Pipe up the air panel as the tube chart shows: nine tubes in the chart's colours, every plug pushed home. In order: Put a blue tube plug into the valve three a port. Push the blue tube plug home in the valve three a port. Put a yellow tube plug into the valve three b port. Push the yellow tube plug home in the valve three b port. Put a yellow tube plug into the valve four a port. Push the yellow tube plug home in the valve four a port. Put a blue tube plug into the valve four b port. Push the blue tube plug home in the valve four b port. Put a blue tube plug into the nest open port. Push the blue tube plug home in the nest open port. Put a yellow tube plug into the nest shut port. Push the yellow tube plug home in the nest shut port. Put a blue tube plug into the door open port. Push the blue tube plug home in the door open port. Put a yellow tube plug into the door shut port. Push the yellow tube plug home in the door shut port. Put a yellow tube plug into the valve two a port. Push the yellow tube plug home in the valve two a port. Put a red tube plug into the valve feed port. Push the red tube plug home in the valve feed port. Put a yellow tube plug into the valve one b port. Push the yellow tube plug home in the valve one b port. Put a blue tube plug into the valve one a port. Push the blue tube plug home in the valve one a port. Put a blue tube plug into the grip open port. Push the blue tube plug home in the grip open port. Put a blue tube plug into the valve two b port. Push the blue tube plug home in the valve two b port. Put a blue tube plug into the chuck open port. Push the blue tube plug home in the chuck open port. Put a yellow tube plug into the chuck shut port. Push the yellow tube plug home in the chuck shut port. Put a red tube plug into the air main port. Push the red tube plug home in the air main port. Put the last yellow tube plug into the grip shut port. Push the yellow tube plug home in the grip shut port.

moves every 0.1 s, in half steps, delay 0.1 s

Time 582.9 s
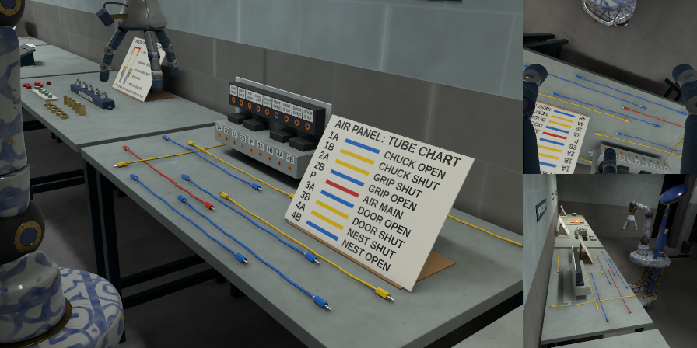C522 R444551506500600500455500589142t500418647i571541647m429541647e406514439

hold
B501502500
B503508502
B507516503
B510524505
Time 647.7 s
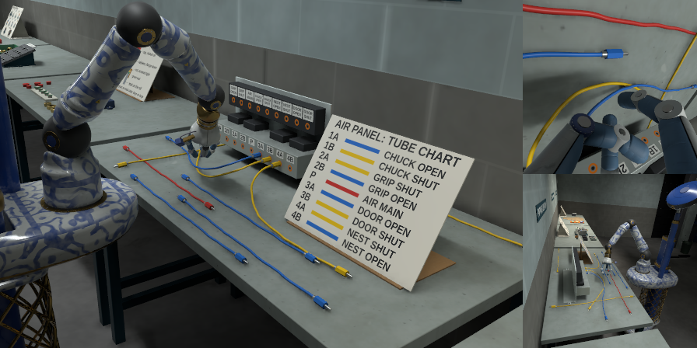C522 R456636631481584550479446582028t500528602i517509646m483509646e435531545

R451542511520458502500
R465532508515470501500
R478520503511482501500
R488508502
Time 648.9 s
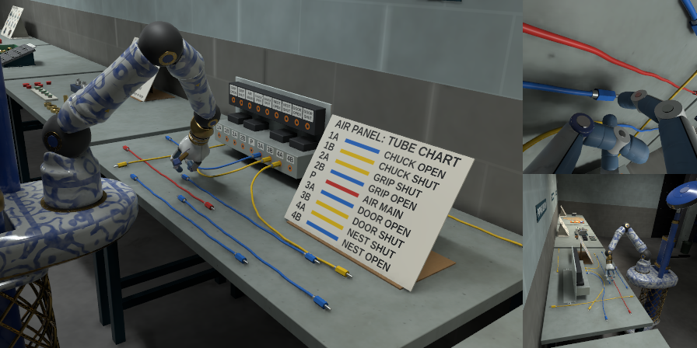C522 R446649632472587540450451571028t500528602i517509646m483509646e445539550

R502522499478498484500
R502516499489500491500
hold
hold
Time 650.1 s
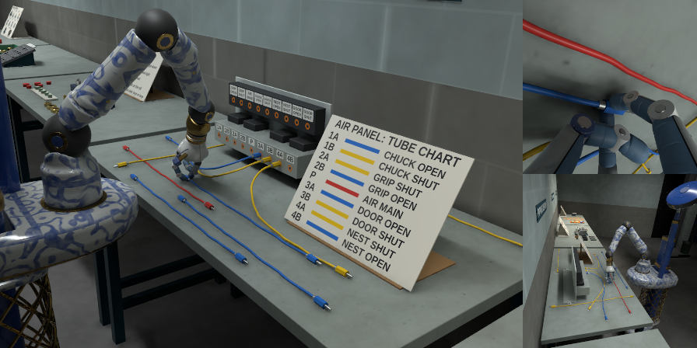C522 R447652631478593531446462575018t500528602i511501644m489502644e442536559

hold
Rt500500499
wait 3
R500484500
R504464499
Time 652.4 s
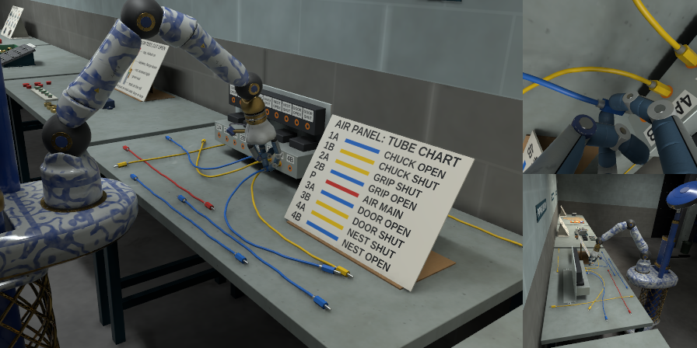C522 R509634607523596517578472556018t500528601i511501644m489501644e434530565

R514512510
R504506505
hold
hold
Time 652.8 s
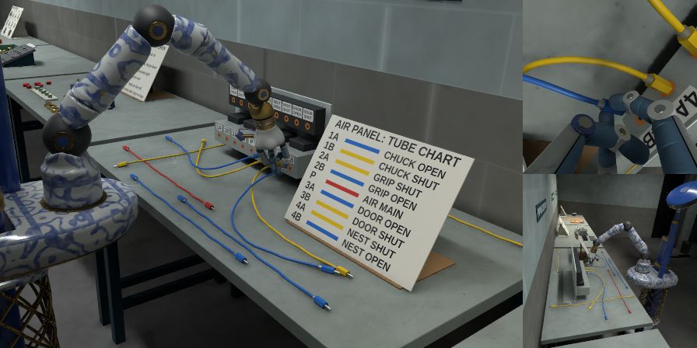C522 R514637609523596517578471556018t500528601i511501644m489501644e439534567

R504496501501500497500
R510494503
R511494507
R511496507502500499500
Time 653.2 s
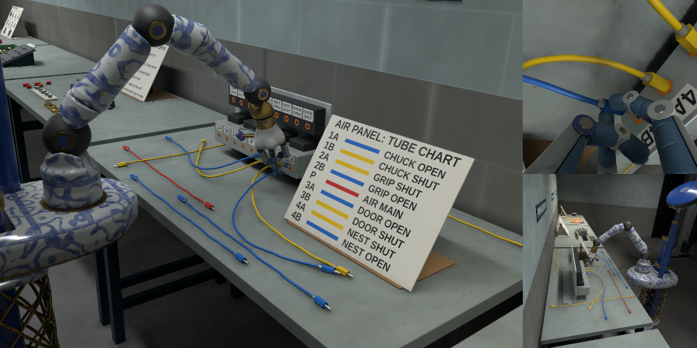C522 R515637610525595517577470556017t500528601i511501644m489501644e439534567

R508498506
R508498504
R506500506
R506500504
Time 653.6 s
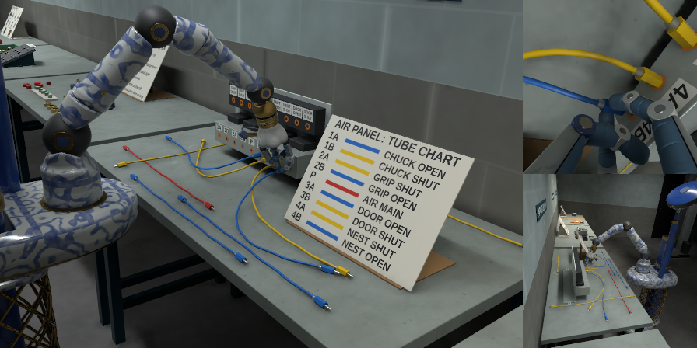C522 R517636611525595518577469556018t500528601i511501644m489501644e440535568

hold
hold
hold
R503498501
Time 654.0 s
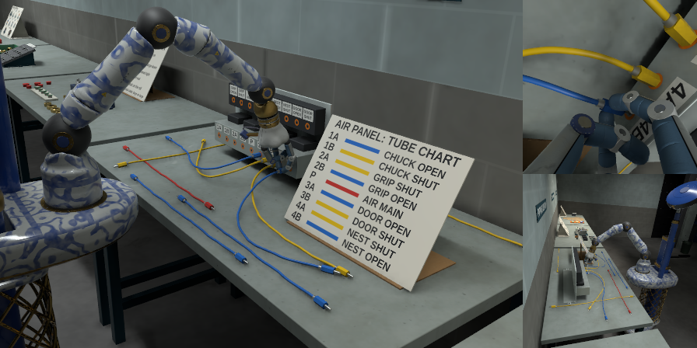C522 R517636612525595518577469556017t500528601i511501644m489501644e440535568

R503496503
R506496504
R506496504
R508498504
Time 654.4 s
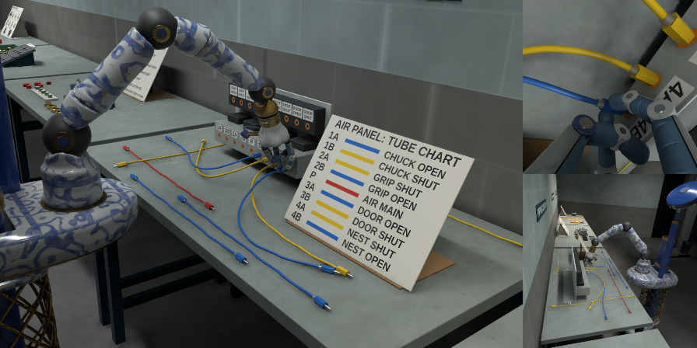C522 R518636612525595518577469556017t500528601i511500643m489500644e440536568

R508500506
R509500507
R509500507501500497500
R501500502506500492500
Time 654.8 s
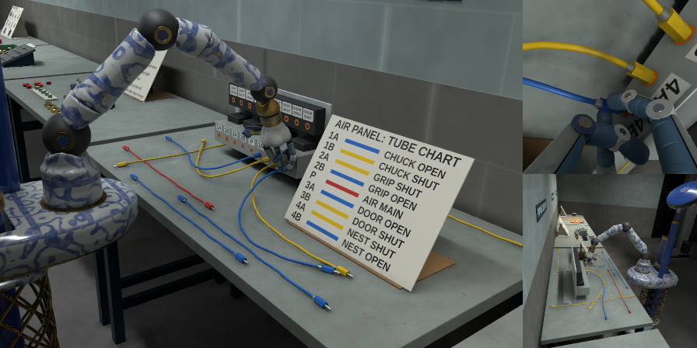C522 R519636613525595518577470556017t500528601i511499643m489499643e441536569

R495500498510500486500
R495500498509500489500
hold
hold
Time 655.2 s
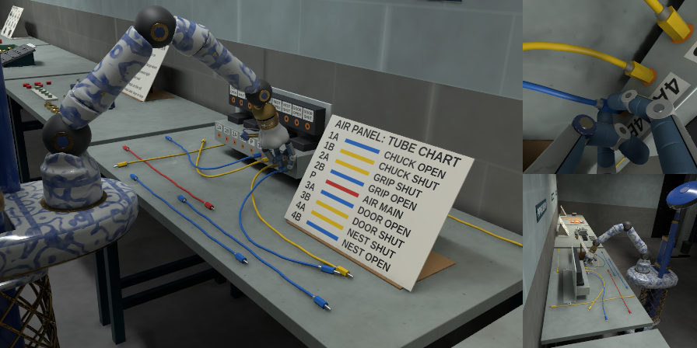C522 R519636613531592523575461554017t500528601i511499643m489499643e439534567

hold
Ri509505499m491505499
hold
R500498500t500500501i509505499m491505499
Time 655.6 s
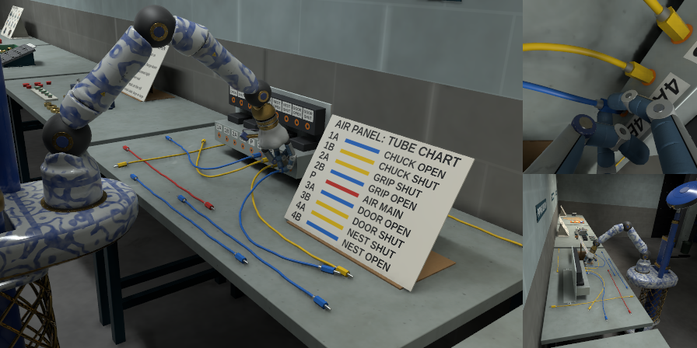C522 R519636613531592523575461554018t500528601i512500643m489500643e439534567

Ri509506501m491506501
Rt500500501i502505503m498505503
Ri498504504m502504504
Ri496502503m504502503
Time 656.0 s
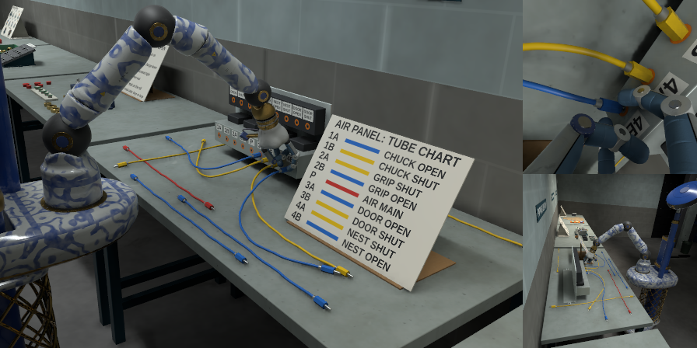C522 R519636613531592523575461554033t500529602i522507643m479507643e439534567

Ri496501502m504501502
hold
hold
hold
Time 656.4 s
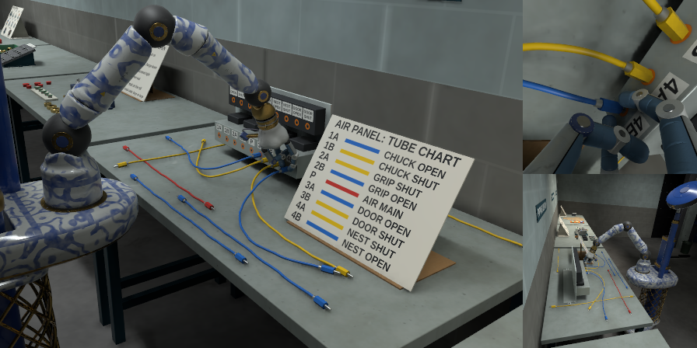C522 R519636613531592523575461554029t500529602i517510647m483510647e439534567

R491504493506500492500
R480508486509500484500
R477508483511500483500
R481508488511500488500
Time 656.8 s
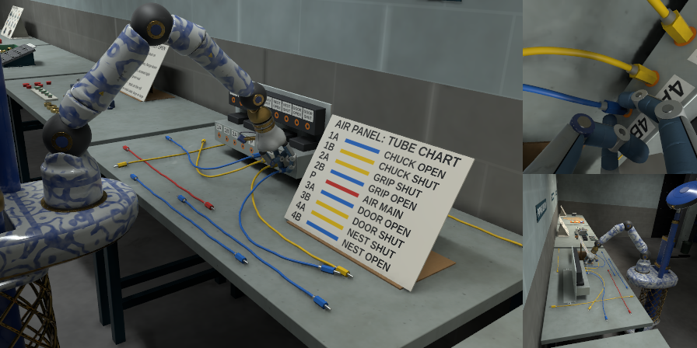C522 R517637611538589527572454552029t500529602i517510647m483510647e436531563

R489506493506500492500
hold
hold
hold
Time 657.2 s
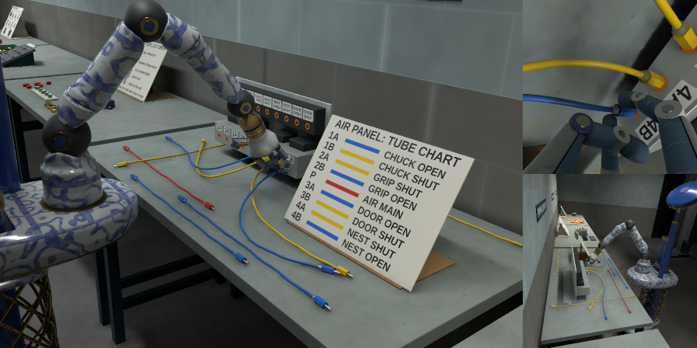C522 R515638610542586530569448550029t500528602i517510647m483510647e435531562

Ri492495500m508495500
R500498500i485491494m516491493
Ri484491492m516491492
Ri481491488m519491488
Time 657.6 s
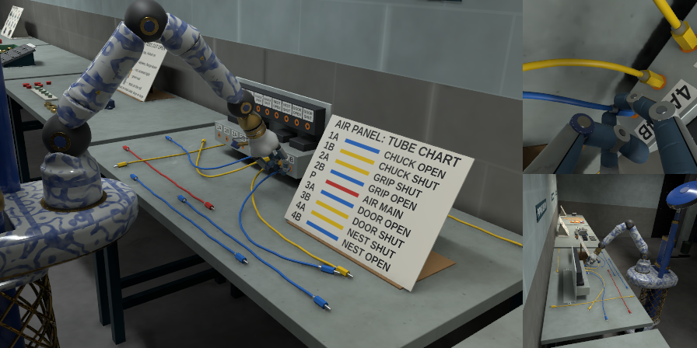C522 R515638610542586530570449550019t500529602i512504646m489504646e435531562

Rm519493487
Rm520495487
Ri485496492m519496488
hold
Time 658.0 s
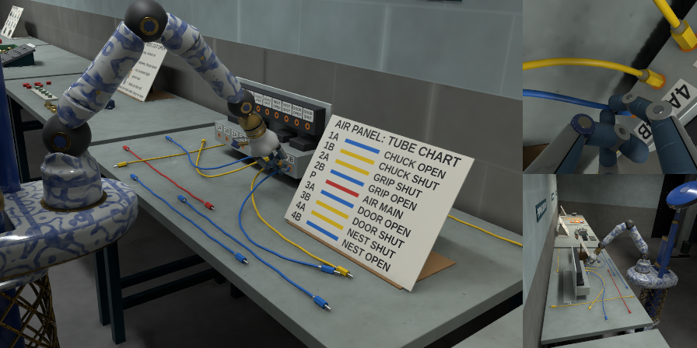C522 R515637610542586530570448550016t500528602i510501644m491502643e435531562

hold
hold
hold
R505500502
R513500508
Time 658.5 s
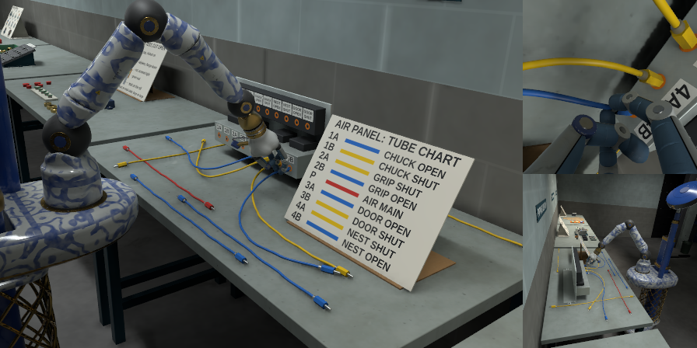C522 R515637610542586530570448550016t500528602i510501644m492501643e436531562

R517500513
R520500514
R522500516i484502494m517502491
R523500517i485505496m517505493
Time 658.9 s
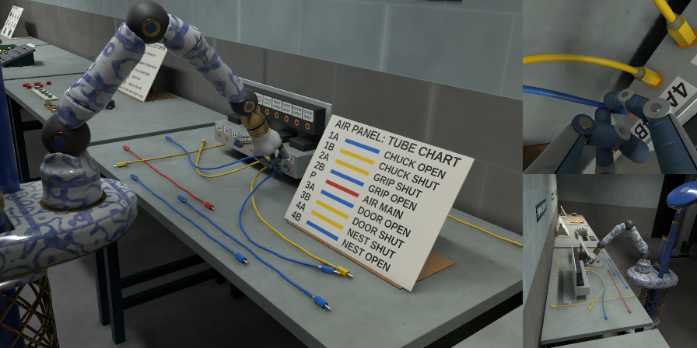C522 R517637611542586529570449550018t500529602i511494642m492494640e437532563

R525500517i484506495m518506492
R525502517
hold
Rt500500499
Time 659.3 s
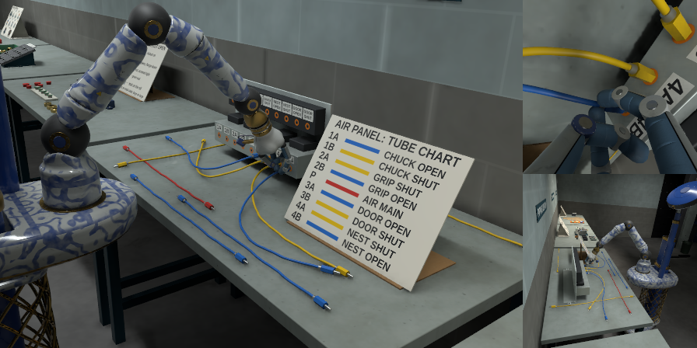C522 R519637612541586529570450550025t500528602i511486639m493487637e438533564

hold
hold
R520500514
R520500516
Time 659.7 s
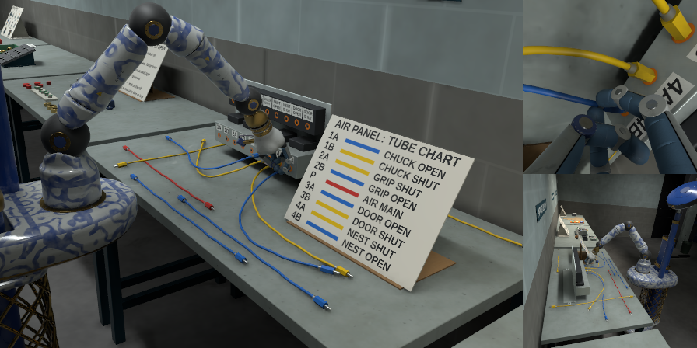C522 R519637613541586529570450550025t500528601i511486638m493487637e438533564

hold
hold
hold
hold
R501504502
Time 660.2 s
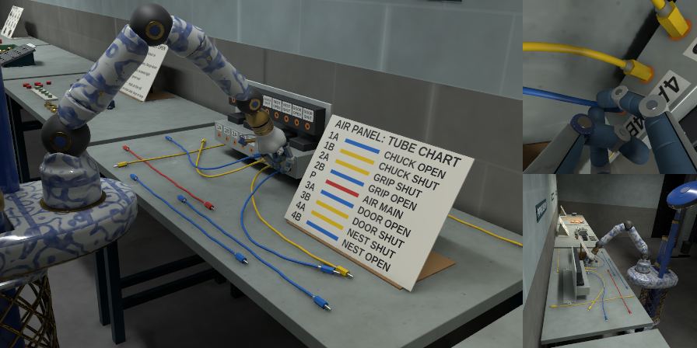C522 R520636613541586529570449550024t500528601i511487639m493487637e438533564

R490506495
R485508493
R487508494
R492504496i484501493m519501490
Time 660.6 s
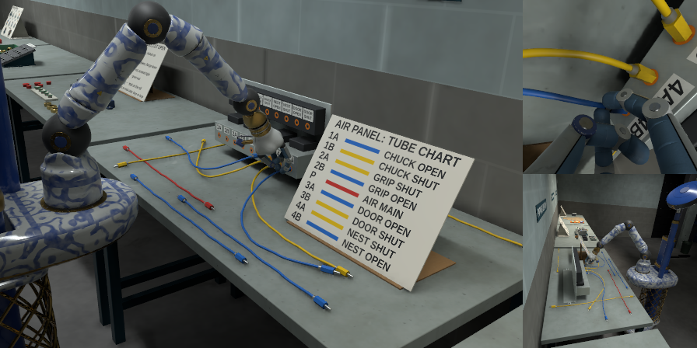C522 R518637612542586530570449550016t500528601i510495642m492496641e437532563

Ri484498491m519498488
Rt500500501i483496491
hold
Ri503503499m497503501
Ri509505499m491505500
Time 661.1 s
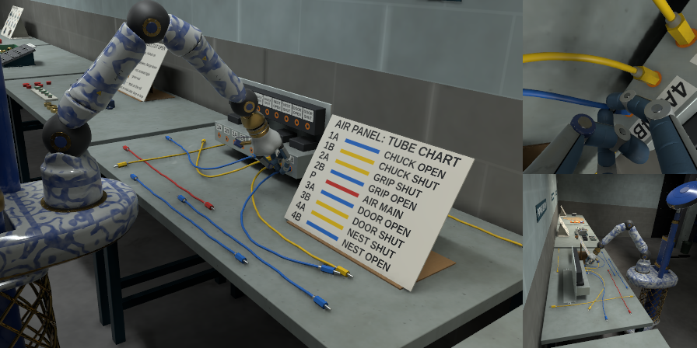C522 R517637611542586530570448550015t500529602i511498644m492499642e436531563

Rm491505499
R500502500t500500499i509505499m491504499
Ri504505502m491506503
Ri500505503m497505505
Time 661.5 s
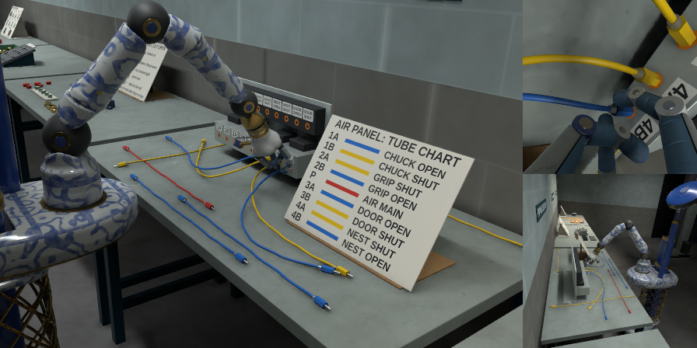C522 R517638611542586530570449550026t500528602i519503642m484503641e437532563

Ri497504504m501504504
Rm504502502
Rt500500501i497501501m503501501
hold
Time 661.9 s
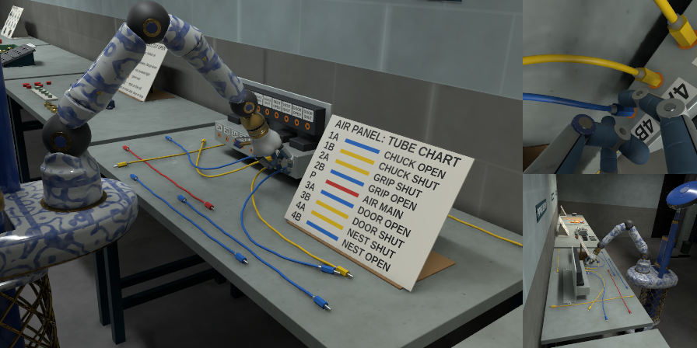C522 R517638611542586530570449550030t500528601i518509646m482509646e437532562

hold
R496484495
R490468484
R489456455499510503500
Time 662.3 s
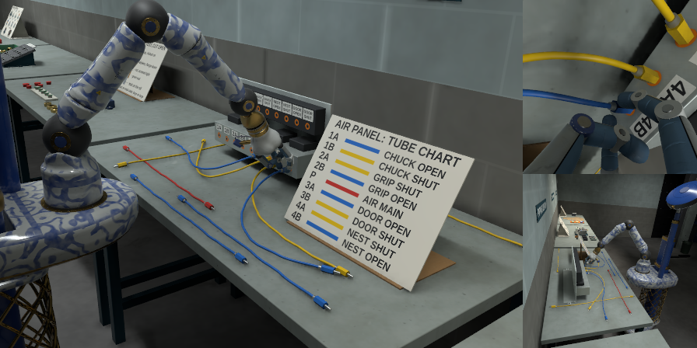C522 R516636611542586530570449550029t500529602i517509646m483509646e436531562

R493456424499520503500
R503472398497526503500
R511492384497528503500
R519506383497534503500
